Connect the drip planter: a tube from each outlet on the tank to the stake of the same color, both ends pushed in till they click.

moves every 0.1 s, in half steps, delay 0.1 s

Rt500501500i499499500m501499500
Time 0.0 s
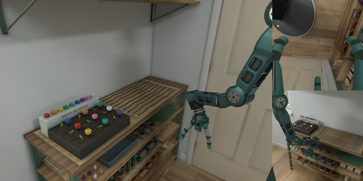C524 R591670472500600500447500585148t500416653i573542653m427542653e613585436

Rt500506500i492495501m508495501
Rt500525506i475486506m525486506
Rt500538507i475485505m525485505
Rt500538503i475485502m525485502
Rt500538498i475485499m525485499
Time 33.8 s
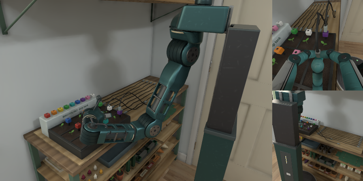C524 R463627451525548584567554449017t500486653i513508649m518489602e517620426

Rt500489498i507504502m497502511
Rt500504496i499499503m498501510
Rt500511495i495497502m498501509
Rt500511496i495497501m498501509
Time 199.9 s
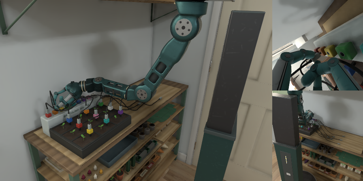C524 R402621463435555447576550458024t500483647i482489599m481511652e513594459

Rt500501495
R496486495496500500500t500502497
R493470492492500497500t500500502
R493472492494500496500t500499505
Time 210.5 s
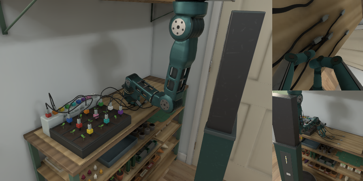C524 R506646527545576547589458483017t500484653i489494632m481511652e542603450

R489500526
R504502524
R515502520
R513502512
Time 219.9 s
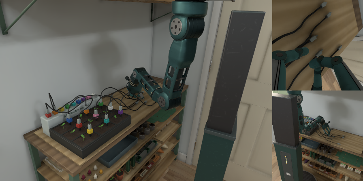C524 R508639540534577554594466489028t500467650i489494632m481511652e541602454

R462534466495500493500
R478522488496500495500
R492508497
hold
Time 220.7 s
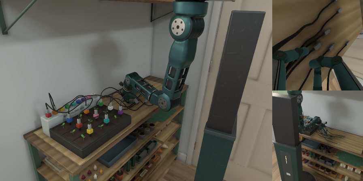C524 R502645533537577553592462490028t500467650i489494632m481511652e540602452

Rt500515503
Rt500514502
Rt500507501
hold
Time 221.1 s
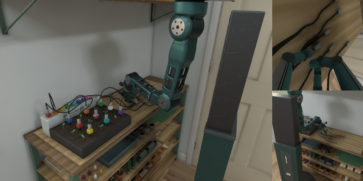C524 R502645533537577552592462490019t500481652i489494632m481511652e540602452

hold
hold
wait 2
R502510506498500496500
R503520512497498493500
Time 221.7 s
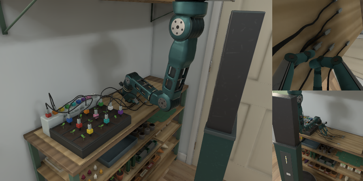C524 R502645533537577552592462490017t500484653i489494632m481511652e540602452

R503522512
R501518508499500498500
R501510508
R500504511
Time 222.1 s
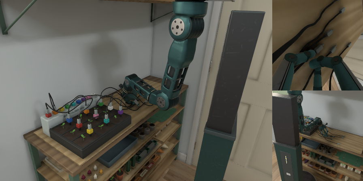C524 R502649535539576552591459491017t500484653i489494632m481511652e539602454

R499502513t500499500
R499502513
R499500509
Rt500499500
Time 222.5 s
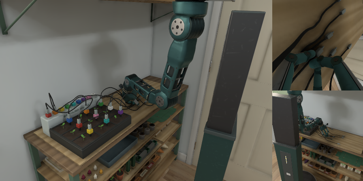C524 R502649537540576551591459491016t500485652i489494632m481511652e538602456

hold
hold
R506502510500494500500
R512504519498490501500
R511504515
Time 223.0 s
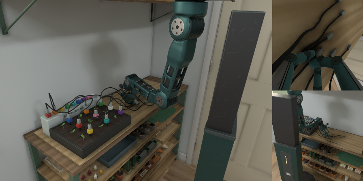C524 R502649538539576552591459491017t500484652i489494632m481511652e538601456

Rt500500501
hold
Rt500499502
Rt500498501i495497489m509495500
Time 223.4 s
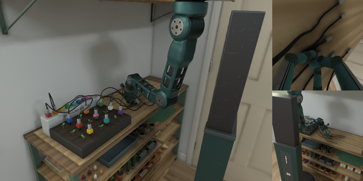C524 R503650541537577553591460495016t500486652i489494632m481511652e538601457

Ri491495485m521488488
Rt500511497i492495485m521488487
Rt500522491i495497487m521488486
Rt500523490i498499489m520488485
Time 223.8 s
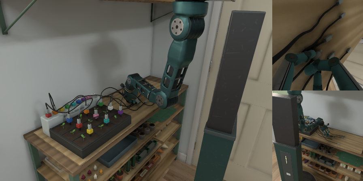C524 R504649541537577553591460495017t500486653i481489616m488507650e538601457

Ri500500491
Rt500519490i501500492m522487484
Ri501501492
Ri501501494m523487484
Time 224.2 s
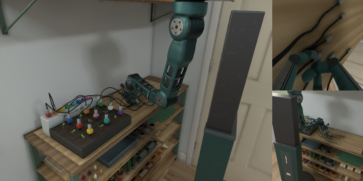C524 R503650541537577553591459495016t500489654i481489604m487508651e538601457

hold
hold
R498472494502500504500
R495440487503502507500
R492410481503502512500
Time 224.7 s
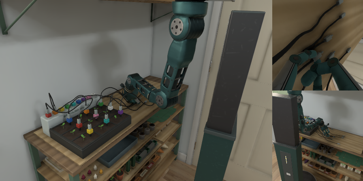C524 R503648540536577553592460495016t500488654i481489599m487508651e539602456

R492396480503502514500
R491390478504502516500
R489392479502504516500
R489392479502504516500
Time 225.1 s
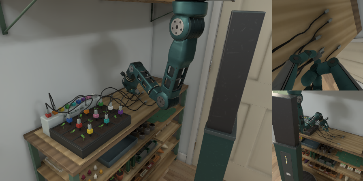C524 R502630537530578554595469493016t500488654i482489599m487507651e539602455

R487392479504504516500
R482394477505502517500
R470400475506498521500
R446418473506490526500
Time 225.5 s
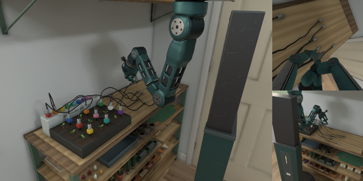C524 R498604531519580556598483490016t500488654i482489599m487507651e535600460

R424436468508484531500
R412450465507480534500
R409456462505478535500
R409458457500478532500
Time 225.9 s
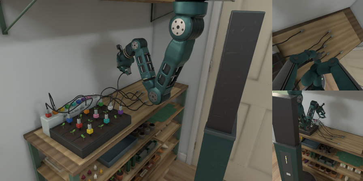C524 R486590525499579561600502498016t500488654i482489599m487507651e530599462

R410462455498478531500
R410466455495476530500
R409470453492476529500
R410474448487478527500
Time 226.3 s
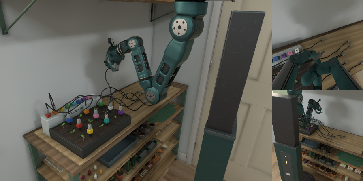C524 R463580514468575557595528516016t500488654i482489599m487507651e525598462

R410478444485478526500
R410482444480476525500
R411486441475476523500
R413492440470478521500
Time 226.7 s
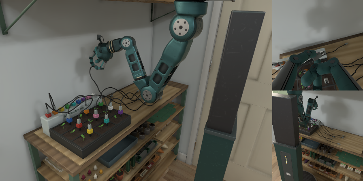C524 R446576504448573545586545526016t500488654i482489599m487507651e520596462

R414500438466480518500
R416512437459482515500
R418526436453482511500
R426544440445486507500
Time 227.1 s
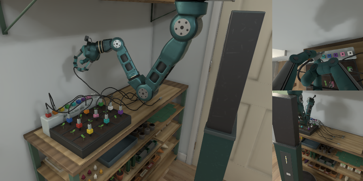C524 R424575488432572514573564524016t500488654i482489599m487507651e515594462

R436562444438492502500
R450582456434498497500
R462596466433502490500
R478606477438508486500
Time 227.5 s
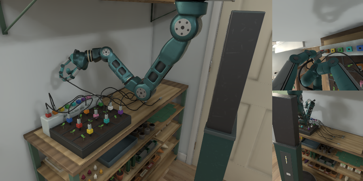C524 R410588475431569478571570499016t500488654i482489599m487507651e513593462

R486606486444512484500
R493590492455512484500
R497566497467508488500
R500536500483506494500
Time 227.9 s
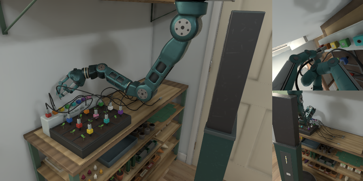C524 R406609470437562454577554467016t500488654i482489599m487507651e514594461

hold
hold
hold
hold
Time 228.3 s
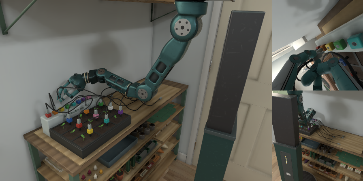C524 R406613470437560451578549461016t500488654i482489599m487507651e514594461

R502508499496506506500
R504514498492512512500
R506518498488516513500
R506516498489516515500
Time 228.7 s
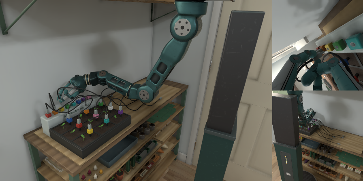C524 R406615470433556452574551456016t500488654i482489599m487507651e517596460

R504518500491512510500
R503518501494508507500
R501518502
R500522500
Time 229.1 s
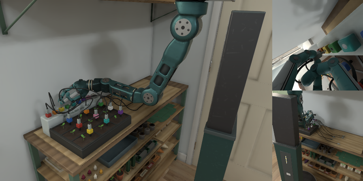C524 R407618470424547455565554447016t500488654i482489599m487507651e521597457

R500524500
R502530499
R502526499
R499522498
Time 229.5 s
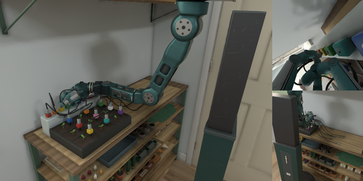C524 R407620470423546455564554446016t500488654i482489599m487507650e521597457

R497512499
R499504498
R498502496
hold
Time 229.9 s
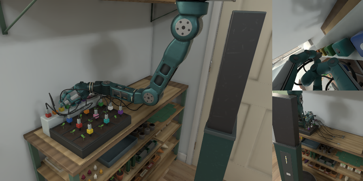C524 R407620470424546455565554446016t500488654i482489599m487507650e521597457

hold
hold
Rt500487500m490506500
Rt500482501m488507500
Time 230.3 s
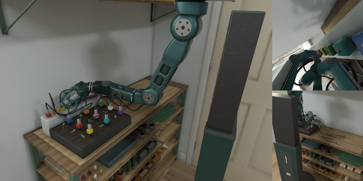C524 R407620470424547455565554446016t500488654i482489599m487507650e521598457

R500504500t500482500m487507500
Rt500487499m493504502
Rt500502497m502499502
Rt500510496m505497502
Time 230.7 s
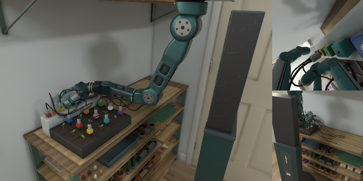C524 R407621470424547455565554446036t500470654i482489599m476514650e521597457

Rt500513495
Rt500509496
Rt500505497m502499500
hold
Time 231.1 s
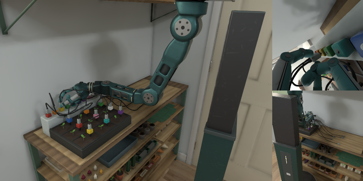C524 R407621470424547455565554446026t500481649i482489599m480511652e521597457

hold
hold
R495482493495500493500
R492466490492500486500t500499501
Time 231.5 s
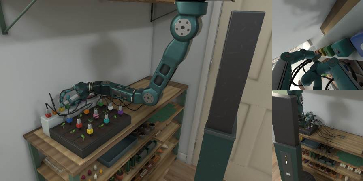C524 R407621470425548455566553446024t500483647i482489599m481511652e521597457

R494470496
R497488499498500496500
hold
R500500500
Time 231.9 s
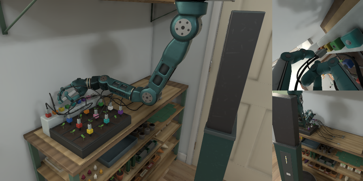C524 R406616469428551453569547445024t500482648i482489599m481511652e519597458

Rt500503500m502499500
Rt500522495m517490494
Rm521488488
Rt500518494m521488486
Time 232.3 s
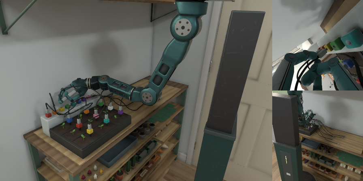C524 R406616469427551453569547445012t500493647i482489599m488507651e519597458

Rt500525484m520488486
Rt500527481
Rm521488485
hold
Rt500524482
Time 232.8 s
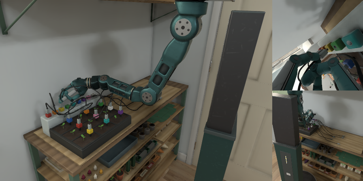C524 R406616470427550454568548445010t500497648i482489599m487507651e519597458

Rm523487484
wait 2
R501508497
R499514498
R501520497
R501524497
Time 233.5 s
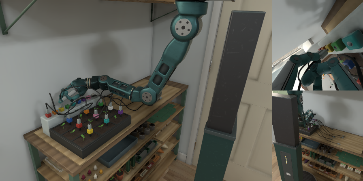C524 R405616470427550454568548445010t500497648i482489599m487507651e519597458

R500528496
R500532496
R501538493
R501542493
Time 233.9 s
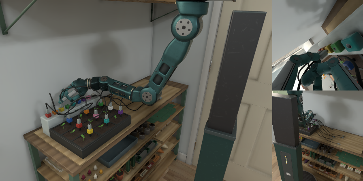C524 R405616470426549454567549444010t500497648i482489599m487508651e519596458

R501546493
R501542493
hold
R503542492
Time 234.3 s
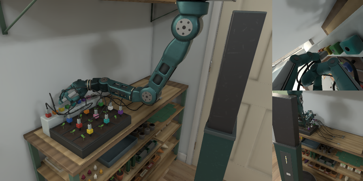C524 R405618470426548453567549444010t500497648i482489599m487508651e518596458

hold
hold
R502534495
R500524496
R500516496
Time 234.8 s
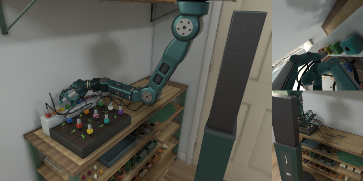C524 R405618470426548453567549444010t500497648i482489599m487508651e518596458

R500508496
R500500496500500496500
R500494496
R500494496
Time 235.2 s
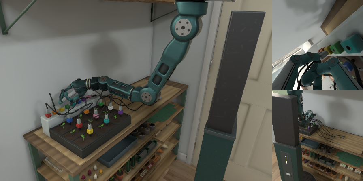C524 R405617470427550454568548444010t500498648i482489599m487508651e518597458

R500494496
hold
hold
Rt500504498i501501511m505497496
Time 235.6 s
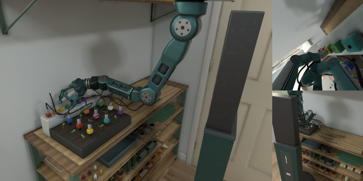C524 R405617470428551454569547444009t500498648i482489599m487508651e519597458

Rt500476506i504503515m489506500
Rt500482502i504503514m488507499
Rt500483501i504502513m488507500
Rt500501497i502501510m498501501
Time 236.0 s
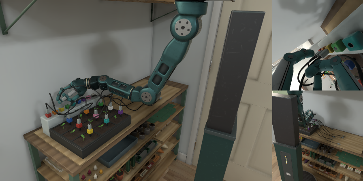C524 R405616470427551454568547444025t500481651i485491614m478513651e519596458

Rt500508497i502501509m504498501
Rt500510498i503501509m506497501
Ri503502509
Ri502501507
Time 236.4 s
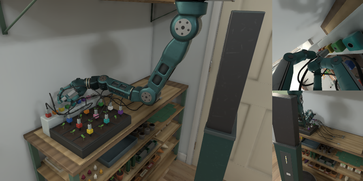C524 R405616470427551454568547444019t500486648i487493625m479512652e519596458

Rt500501500
hold
hold
R517486510508502503500t500500501
R537472522516504508500t500498502m501500500
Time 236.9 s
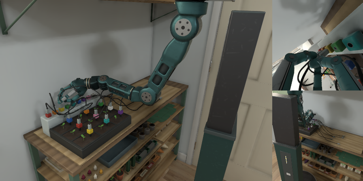C524 R405616470427551454568547444014t500489648i489494632m481511652e519596458

R559466532527506508500t500496503
R570462539535508507500t500495503
R567448537544508508500
R555436529551506507500
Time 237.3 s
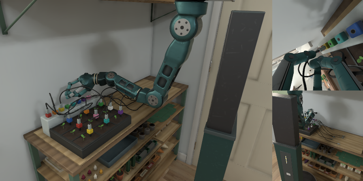C524 R416610476423554467563561451016t500486651i489494632m481511652e528600455

R536424520555502508500
R520420511552498507500
R510430504543498506500
R504448500530500505500
